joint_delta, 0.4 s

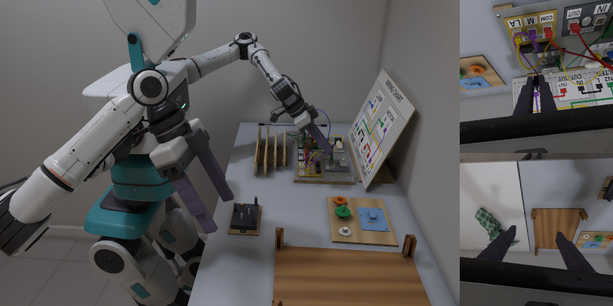R joints 106 93 -63 131 -80 105 -135, 343 -396 276, 43 -6 -90, 13 99 0, 89. L joints 109 44 -117 110 60 -61 80, 584 203 107, 60 2 -80, -4 100 0, 12. Torso joints 308. Base. Camera 489 -945 699, -18 86 -47, 98 18 -5

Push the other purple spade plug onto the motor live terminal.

R500500500501500500501500 L438536469517326542579488 B500500500
